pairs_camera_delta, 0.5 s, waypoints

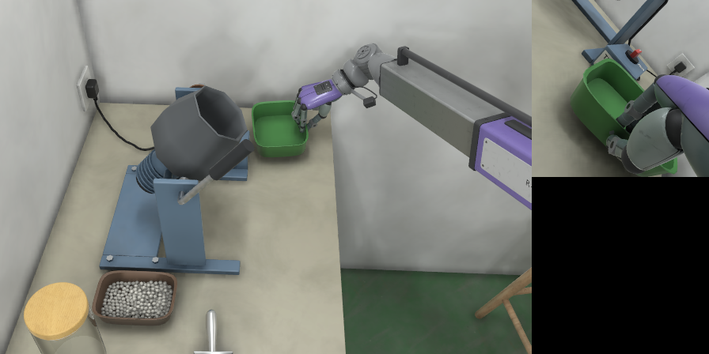R 97 -126 1472, -25 67 70, -94 0 -34, 0, tips 16 41 121, 22 54 121, 5 52 122, -12 50 119, -28 52 107. Camera 1010, 2 -70 -71

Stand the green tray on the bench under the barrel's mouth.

position x=+2 y=-10 z=-10 rotation rx=+0.0 ry=+0.0 rz=+0.0 thumb thumb_x=+4 thumb_y=+29 thumb_z=-18 index index_x=-2 index_y=-19 index_z=-8 middle middle_x=+0 middle_y=-9 middle_z=-5 ring ring_x=+1 ring_y=-5 ring_z=-2 little little_x=+0 little_y=-1 little_z=+0
